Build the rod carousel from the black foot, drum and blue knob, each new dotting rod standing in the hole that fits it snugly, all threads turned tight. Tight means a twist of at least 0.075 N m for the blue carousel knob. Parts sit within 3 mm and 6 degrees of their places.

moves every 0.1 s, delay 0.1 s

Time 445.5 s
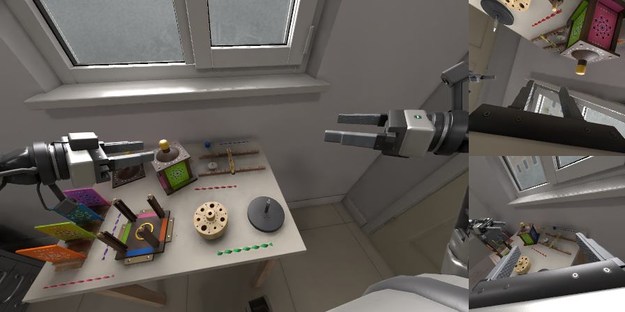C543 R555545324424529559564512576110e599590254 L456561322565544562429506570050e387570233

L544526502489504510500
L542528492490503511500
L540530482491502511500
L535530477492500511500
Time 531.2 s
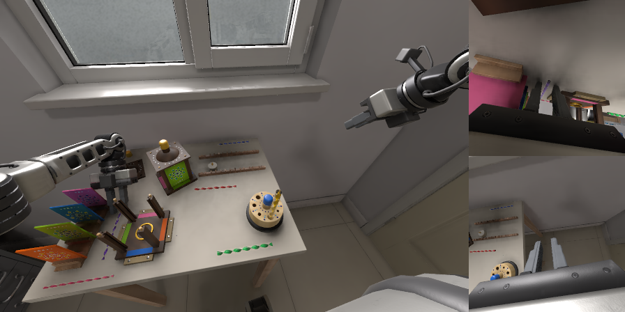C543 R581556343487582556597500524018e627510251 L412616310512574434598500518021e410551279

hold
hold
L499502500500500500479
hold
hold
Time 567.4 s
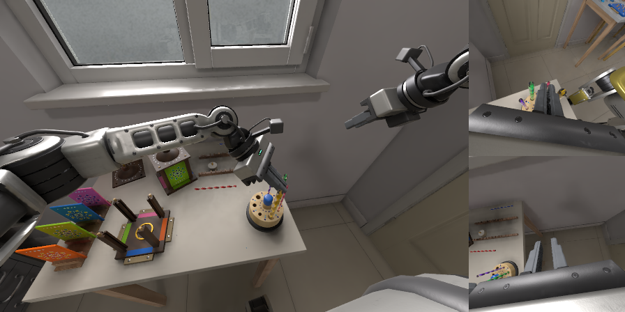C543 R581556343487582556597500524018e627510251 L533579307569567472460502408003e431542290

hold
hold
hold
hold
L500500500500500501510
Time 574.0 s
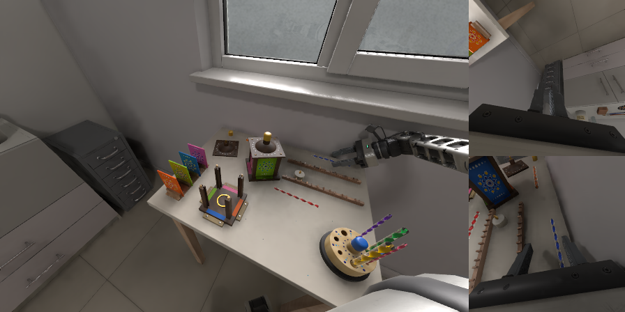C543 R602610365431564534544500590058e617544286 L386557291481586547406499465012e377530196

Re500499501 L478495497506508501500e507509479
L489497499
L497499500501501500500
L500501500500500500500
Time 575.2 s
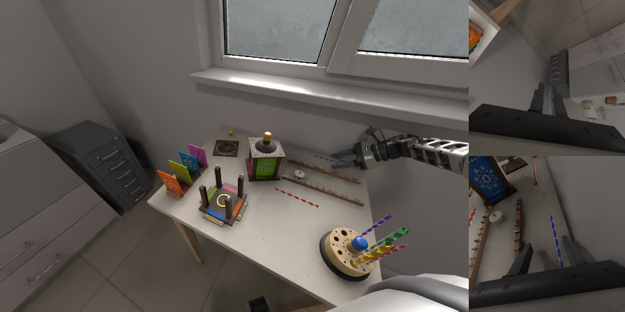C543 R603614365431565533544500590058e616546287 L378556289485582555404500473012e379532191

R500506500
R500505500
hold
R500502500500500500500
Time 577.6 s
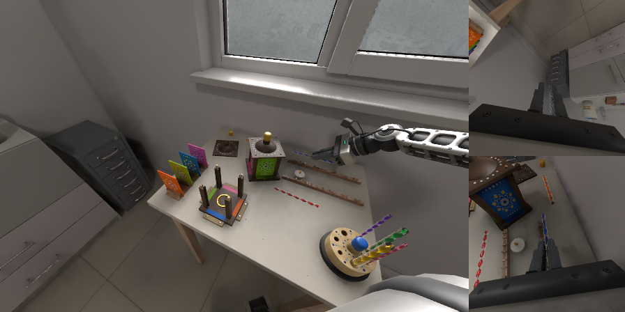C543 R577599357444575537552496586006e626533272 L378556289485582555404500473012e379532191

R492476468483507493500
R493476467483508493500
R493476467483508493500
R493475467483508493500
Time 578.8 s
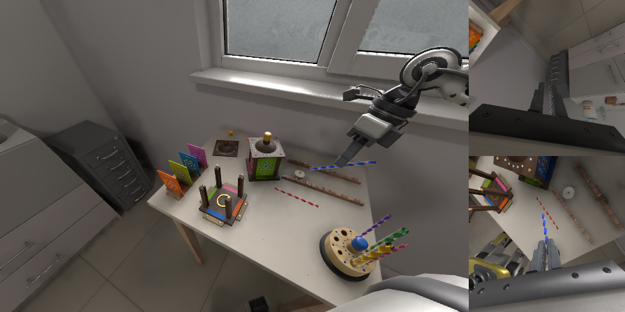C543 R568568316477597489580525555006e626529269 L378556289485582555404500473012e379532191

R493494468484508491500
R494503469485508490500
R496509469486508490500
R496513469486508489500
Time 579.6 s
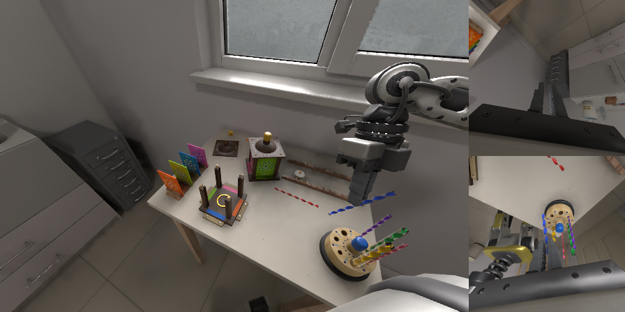C543 R564573290499588453596514524006e624531276 L378556289485582555404500473012e379532191

R501516480488508490500
R502516484490506492500e498502505
R502515488493504493500e499502504
R501513493496503496500e499501503
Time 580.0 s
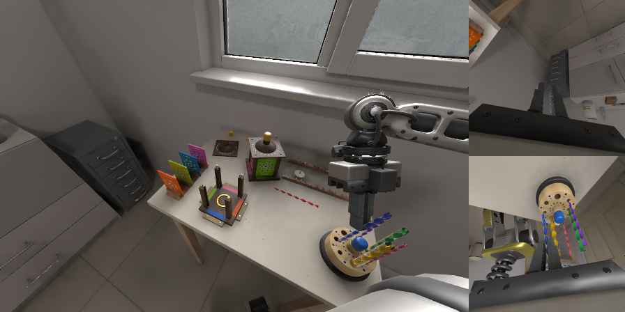C543 R565581281506578438599502513006e623533278 L378556289485582555404500473012e379532191

R500510497497502498500
R500505499
hold
hold
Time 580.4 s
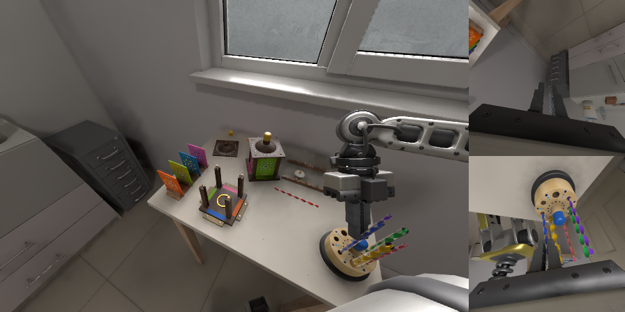C543 R565583281506577436599501511006e623533278 L378556289485582555404500473012e379532191

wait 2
R500501500
R499503500
R499505500
R500506500
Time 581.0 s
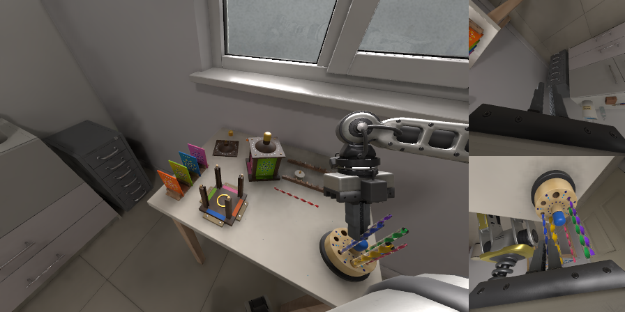C543 R565584280506577436599501511006e623534278 L378556289485582555404500473012e379532191

R500506500
R500506500
R500506500
R500506500
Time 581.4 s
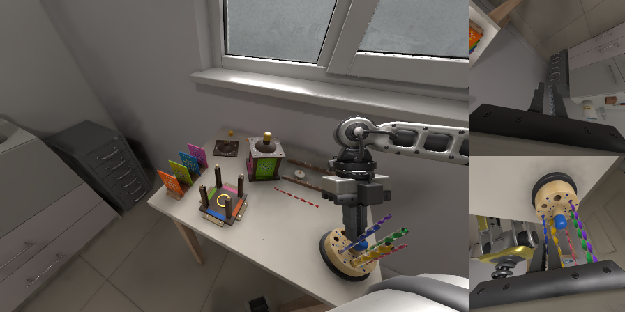C543 R565586281506577436599501511006e623534279 L378556289485582555404500473012e379532191

R500507500
R501507500
R501507500
R500507500
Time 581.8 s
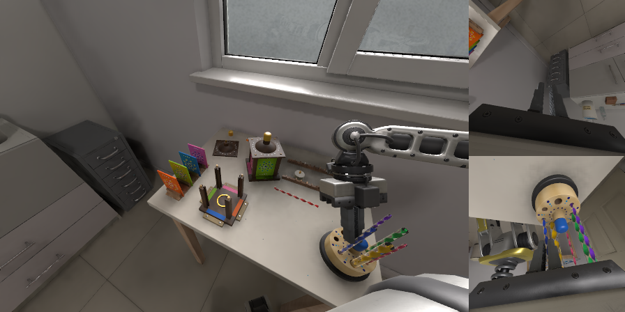C543 R565589281506576436599501511006e622535279 L378556289485582555404500473012e379532191

R500508500
R500508500
R500507500
R500507500
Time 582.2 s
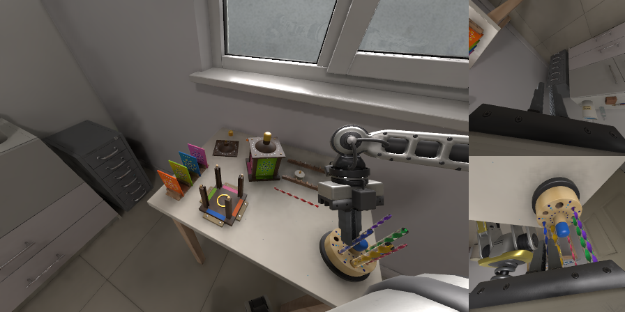C543 R565591281506576436599501511006e622535280 L378556289485582555404500473012e379532191

R500507500
R500500500500500500500
hold
hold
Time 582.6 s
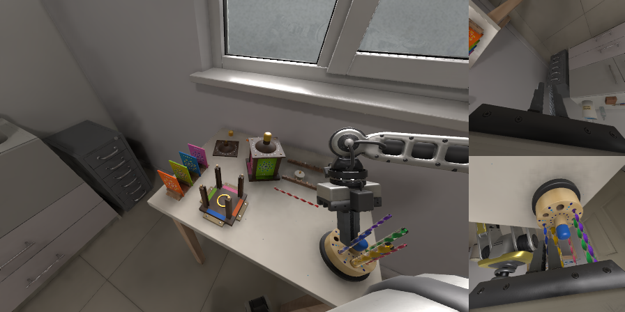C543 R565592281507576436599501511006e622535280 L378556289485582555404500473012e379532191

hold
hold
hold
R500500500501500500510
R500500500501500500507
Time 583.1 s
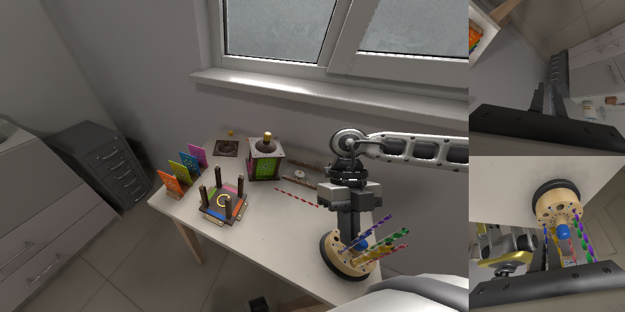C543 R565592280507577436599501511012e622535279 L378556289485582555404500473012e379532191

hold
R500496505
R500489511
R499488518503500502500
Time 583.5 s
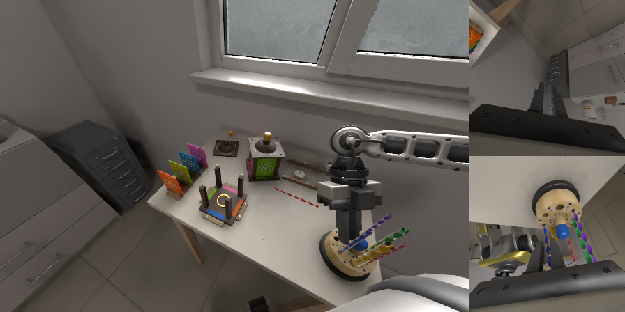C543 R565590283506577437599501511013e622535280 L378556289485582555404500473012e379532191

R500491523506500504500
R502499527509499506500
R503507530512499508500
R502513529514498510500
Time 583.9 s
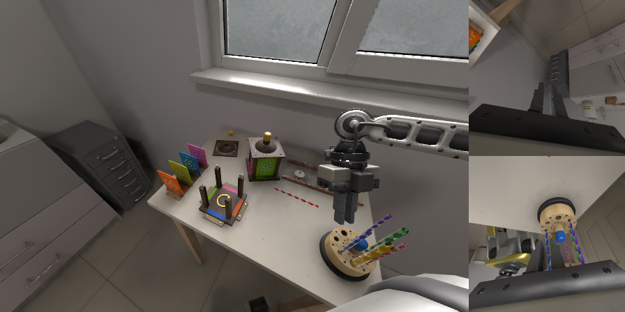C543 R565590296498586449599509513013e622534279 L378556289485582555404500473012e379532191

R502515527516497510511
R500514524516495509500
R499512521516494508500
R497511518517492507500
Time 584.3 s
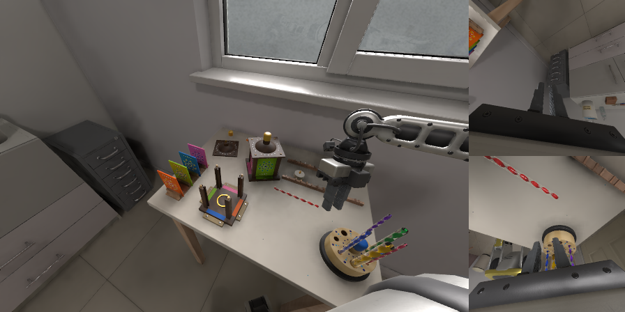C543 R565595304490594467596518522024e624533275 L378556289485582555404500473012e379532191

R496509515517491506500
R494507514516490505500
R494507514516490505500
R494507514517490505500
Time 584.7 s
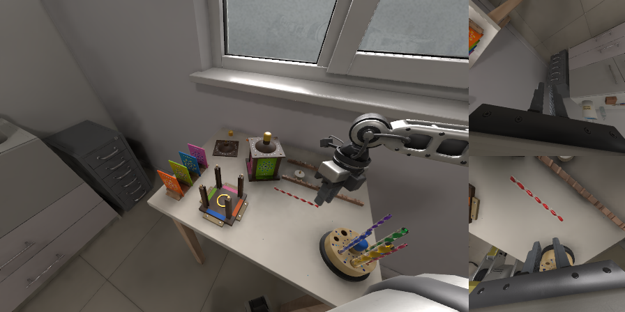C543 R563598311486598489590518540024e626532271 L378556289485582555404500473012e379532191

R495507514517490505500
R494506514516490506500
R494504515515490506500
R495502515515489507500
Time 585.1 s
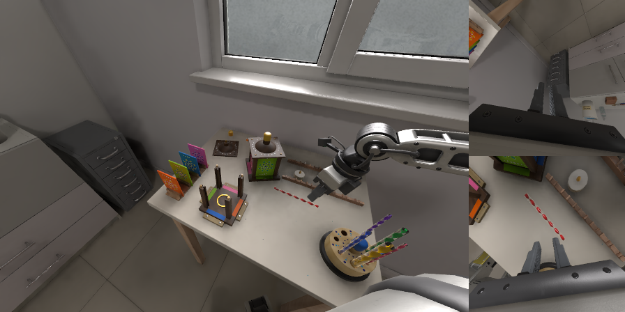C543 R561601317478597509581513557024e627531267 L378556289485582555404500473012e379532191

R495501515514489508500
R496502512513489509500
R496503510513489509500
R497505507513488509500
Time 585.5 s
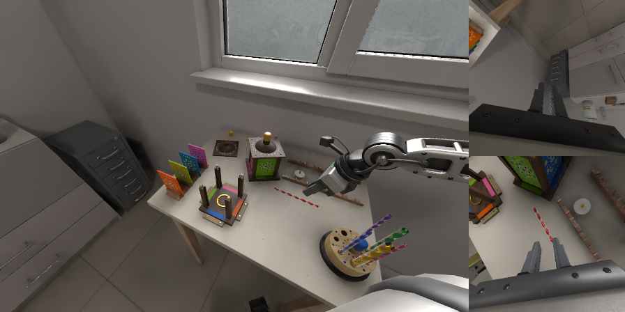C543 R559602322463590523569510572024e628529262 L378556289485582555404500473012e379532191

R497507504513488509500
R497509502512488509500
R497509501511489509500
R497507500510491507500
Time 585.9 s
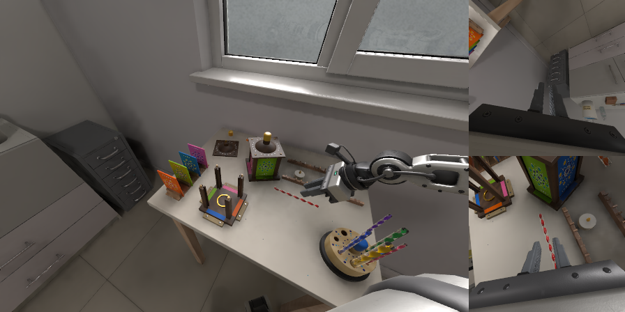C543 R557605324447579530554505584024e629527260 L378556289485582555404500473012e379532191

R498505500508494505500
R499502501505496503500
R500501501
R500500500
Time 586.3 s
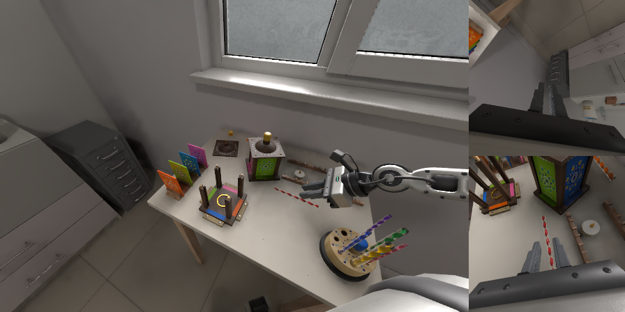C543 R557607324441574533549500587024e629527259 L378556289485582555404500473012e379532191

hold
hold
R500503500
R500508499
R500513499
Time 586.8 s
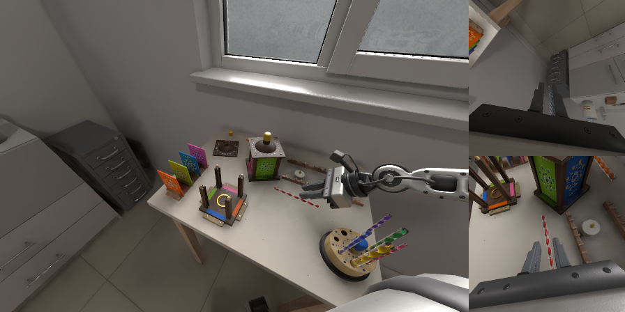C543 R557608324441574533549500587024e629528260 L378556289485582555404500473012e379532191

R500514499
R500513499
R500512499
R500509500
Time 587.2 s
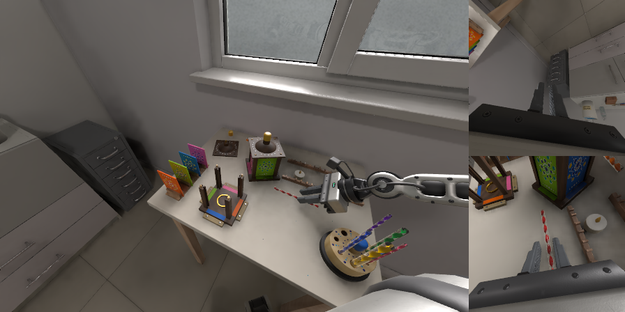C543 R557614323441574533549500587024e628530263 L378556289485582555404500473012e379532191

R500507500
R500504500
hold
hold
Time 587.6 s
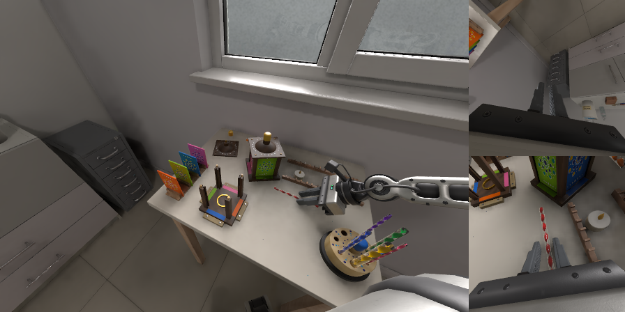C543 R557615323441574533549500587024e628530264 L378556289485582555404500473012e379532191

R501501500500500500476
hold
hold
R500501500
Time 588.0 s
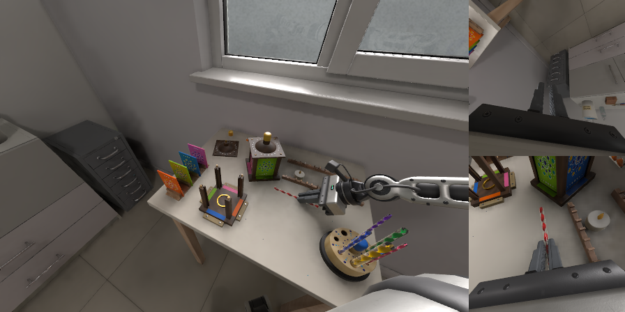C543 R557615323441573533549500587008e628530264 L378556289485582555404500473012e379532191

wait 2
R500493500498500499500
R501485500497501499500
R502479499495502498500
R504479497491504497500e503496489
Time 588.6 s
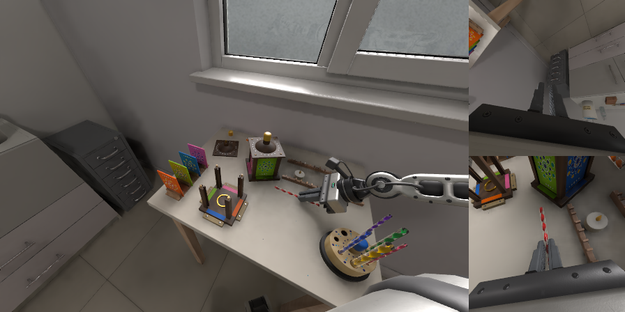C543 R557611323442575531550502587008e629528261 L378556289485582555404500473012e379532191

R505482497488506496500
R507485497485507496500
R507487495483508495500
R507488495483508494500
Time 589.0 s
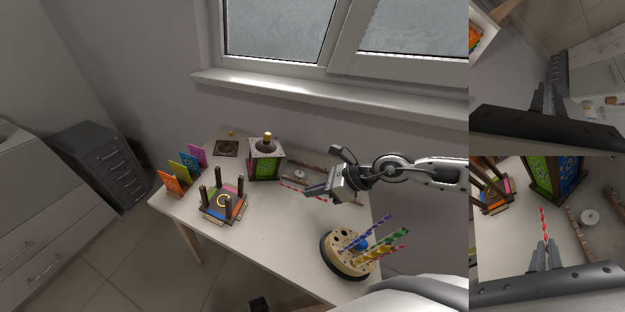C543 R560604322449584521558515580008e629528259 L378556289485582555404500473012e379532191

R507489495484508494500
R507489495484509495500
R506489495484510496500
R505490495484511496500
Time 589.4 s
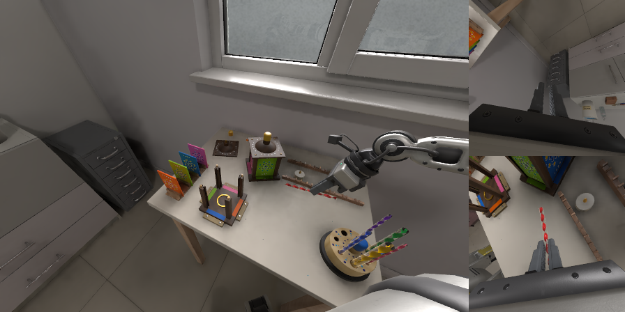C543 R563599319458591506569528566008e628528262 L378556289485582555404500473012e379532191

R504492495485513496500
R504493496486514496500
R503493496487514497500
R503493495487513497500
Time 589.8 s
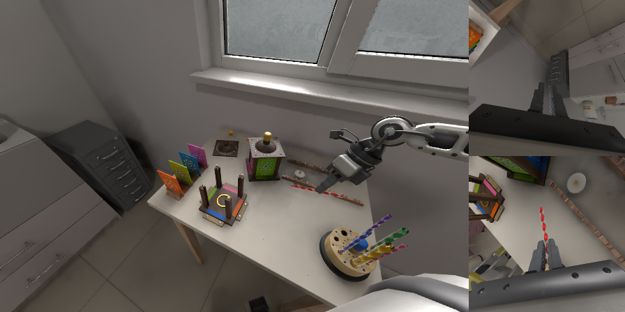C543 R565595317463593493582536545008e628529265 L378556289485582555404500473012e379532191

R503493495487513497500
R503492495486514496500
R503492495486514496500
R503493496487514497500
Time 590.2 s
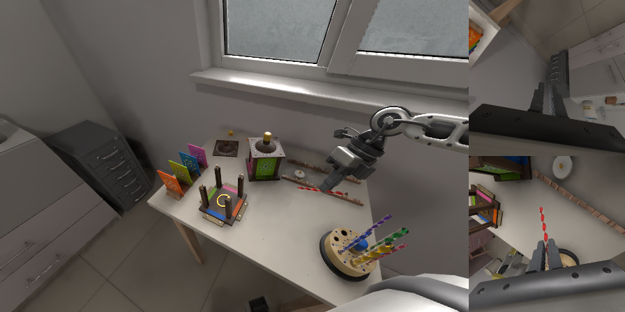C543 R566592315465592482591538519008e627530268 L378556289485582555404500473012e379532191

R502493496487514497500
R502492495486514496500
R503491493486514496500
R503489491487514497500
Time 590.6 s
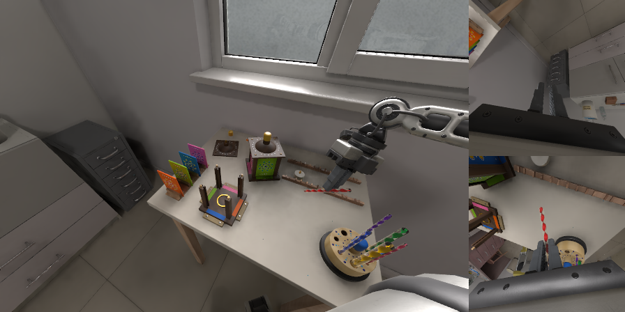C543 R567589313465589471594534492008e626531270 L378556289485582555404500473012e379532191

R504485487487513497500
R505481482486513497500
R506477476485513497500
R507475472485513498500
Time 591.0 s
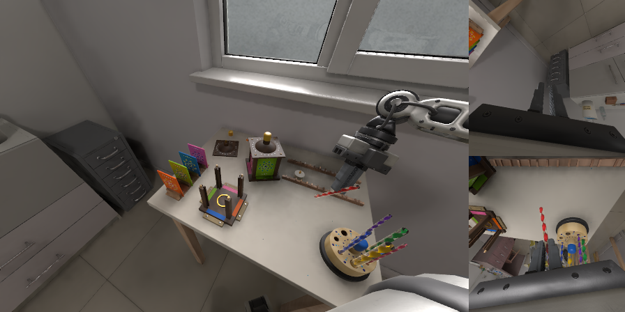C543 R569582307462584461591526468008e627529266 L378556289485582555404500473012e379532191

R505477470485513498500
R502483471485513498500e505496479
R497493475486512498500
R494503479486512498500
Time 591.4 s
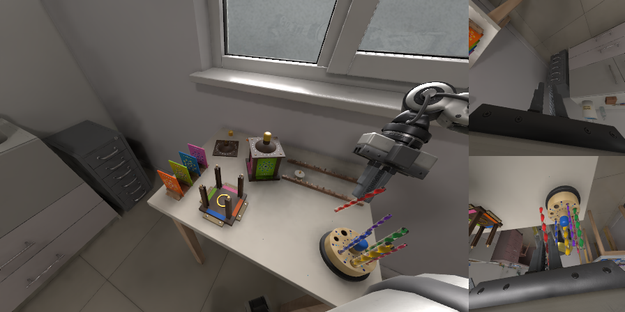C543 R571573295456576452583513446008e629527257 L378556289485582555404500473012e379532191

R492512483488510498500
R492516488491508498500
R494515493494505499500
R497512497497503499500
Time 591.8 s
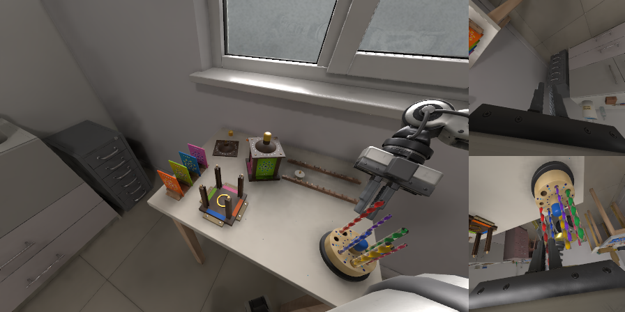C543 R567578288452569446575501434008e629526256 L378556289485582555404500473012e379532191

R499507499
hold
hold
hold
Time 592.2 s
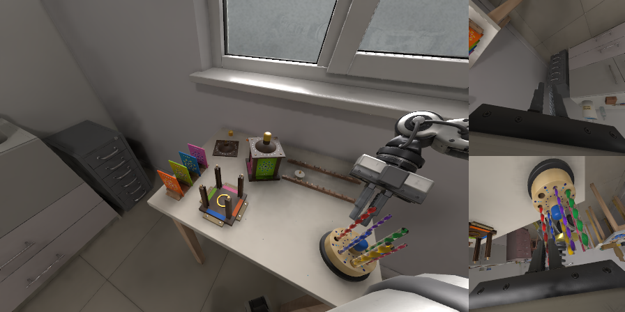C543 R567581287451568446574500433008e629526256 L378556289485582555404500473012e379532191

R499501500
R498502500
R499504500
R500505500
R500505500
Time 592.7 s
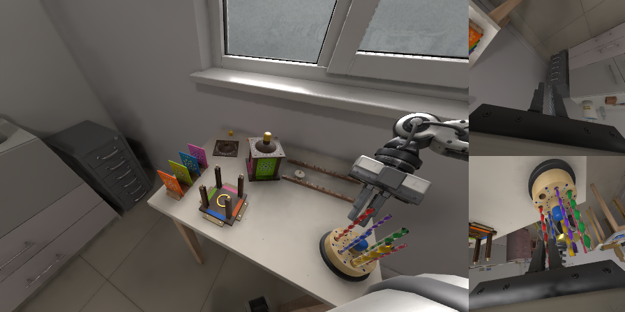C543 R566582287451568446574500433008e629526257 L378556289485582555404500473012e379532191

R500506500
R500506500
R500506500
R500506500
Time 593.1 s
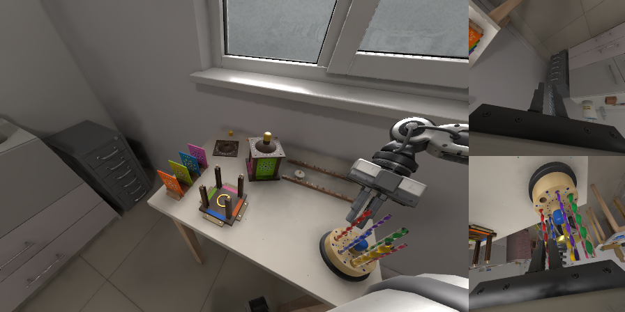C543 R567584287451568446574500433008e629527258 L378556289485582555404500473012e379532191

R500507500
R500507500
R500506500
R500506500
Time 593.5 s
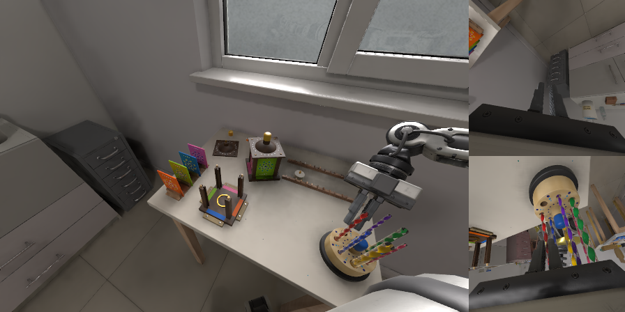C543 R567587287451568446574500433008e629527259 L378556289485582555404500473012e379532191

R500507500
R500507500
R500506500
R500506500
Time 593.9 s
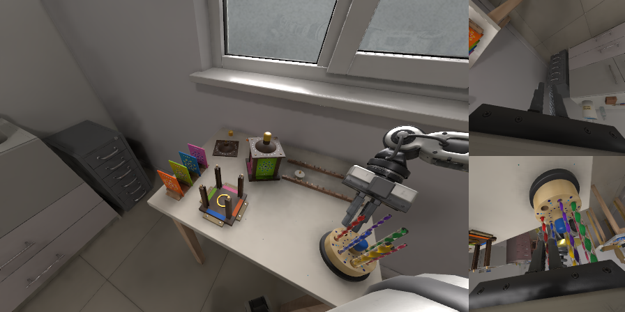C543 R567589287451568446574500433008e629527259 L378556289485582555404500473012e379532191

R500506500
R500500500
hold
hold
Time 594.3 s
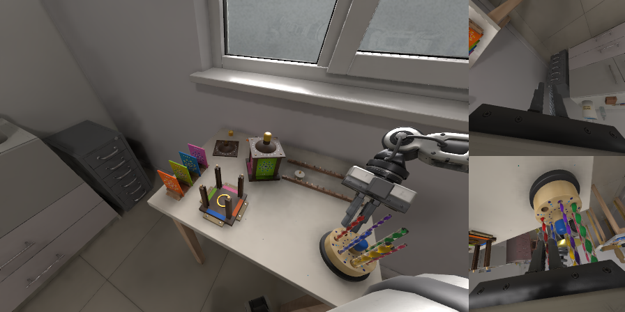C543 R567589287451568446574500433008e629527259 L378556289485582555404500473012e379532191

hold
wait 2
R500500500500500500510
R499500500500500500506
hold
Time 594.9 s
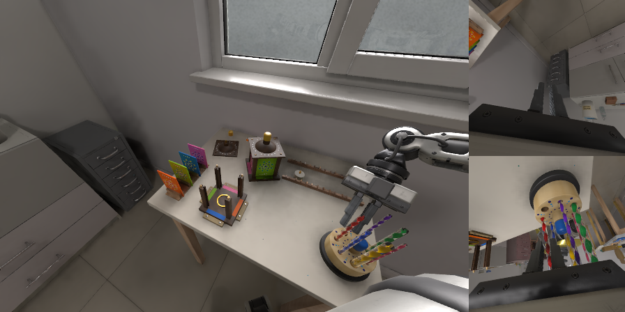C543 R567589287451568446574500433014e629527259 L378556289485582555404500473012e379532191

R500500500
R502498502
R506493506501500500500
R508489512502499500500
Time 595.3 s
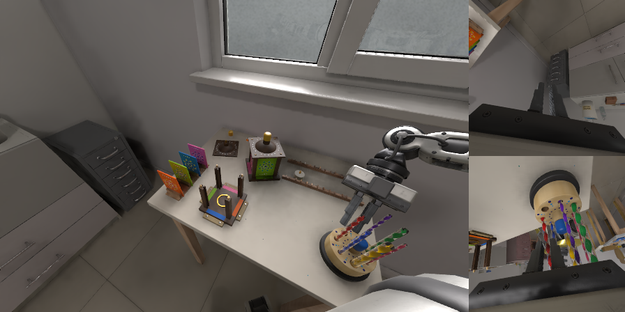C543 R567588289451569446574500433014e629527259 L378556289485582555404500473012e379532191

R509488517504497500500
R508491521506495500500
R505498523510492500500
R502503524513490500500
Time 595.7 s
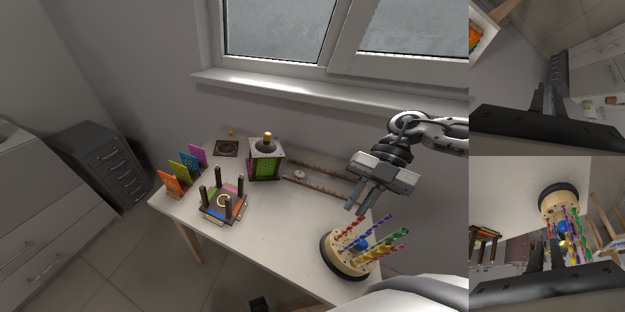C543 R571585297455574450579506439014e628528262 L378556289485582555404500473012e379532191

R499506525515489500500
R498508525515489500513
R497509525516489500500
R497509525516489499500
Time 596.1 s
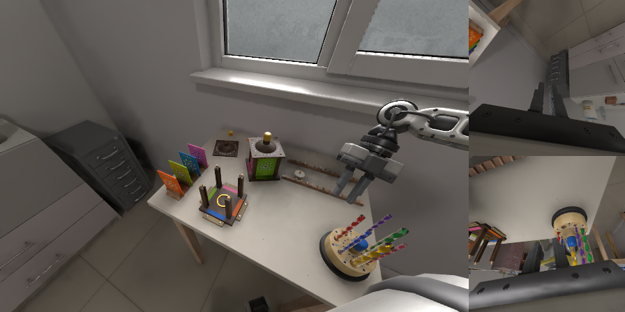C543 R570588309463585462588520458027e627530268 L378556289485582555404500473012e379532191

R497509526516488499500
R498509526516488500500
R497508526516489500500
R497508525516489500500
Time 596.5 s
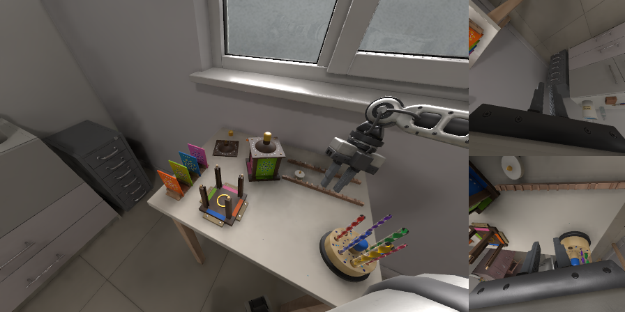C543 R569592319468592475594526476027e625532272 L378556289485582555404500473012e379532191

R497508526516488499500
R498508526516488499500
R497508527515488500500
R497508527515488500500
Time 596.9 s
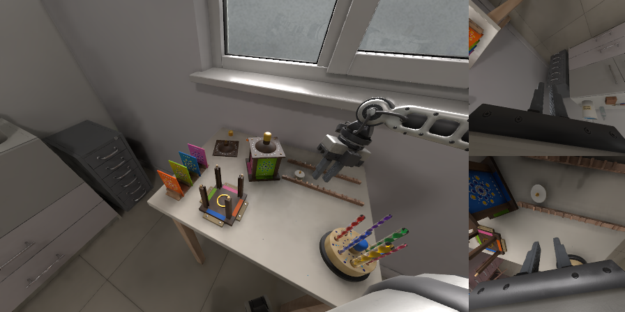C543 R568595330472596491596528500027e624534276 L378556289485582555404500473012e379532191

R497508527516488499500
R496508527516488499500
R496508527515488500500
R497508527515488500500
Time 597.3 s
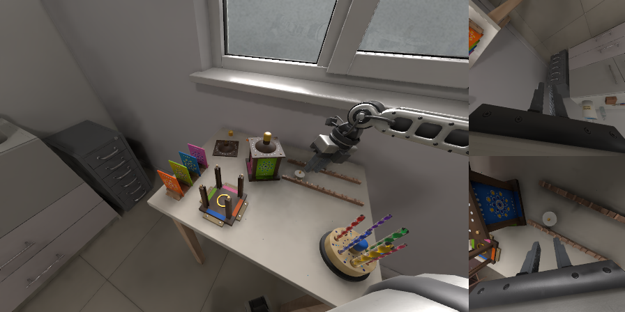C543 R566599342473596508594525524027e622535279 L378556289485582555404500473012e379532191

R497507527515488499500
R496507527515488499500
R496507527515488500500
R496507527515488500500e497501506
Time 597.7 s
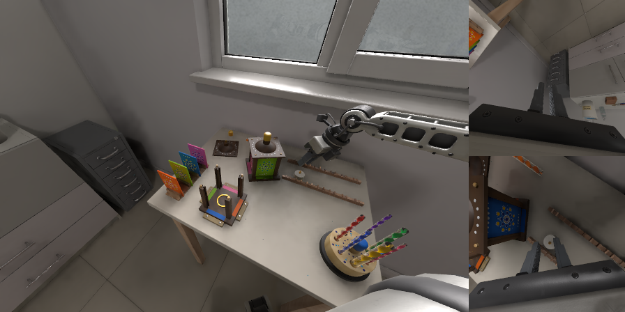C543 R564602353470592524588517545027e621538282 L378556289485582555404500473012e379532191

R494506527515488500500
R491505529515487501500
R488507529513487503500
R484507531511487505500
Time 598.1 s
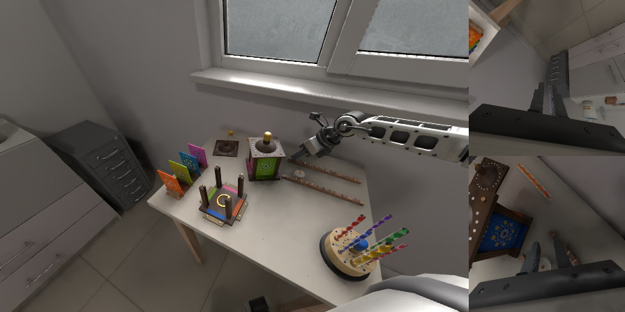C543 R561604366463585536577507563027e618540286 L378555289485582555404500473012e379532191

R480507533510486506500
R477507534510486507500
R475507533509486508500
R476506532509485508500
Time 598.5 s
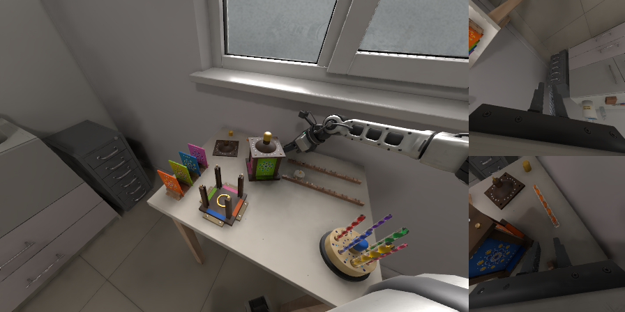C543 R551607380447576538562505578027e609547295 L378555289485582555404500473012e379532191

R478506531508486507500
R481506528507488506500
R484505521506491505500
R490503515505493503500
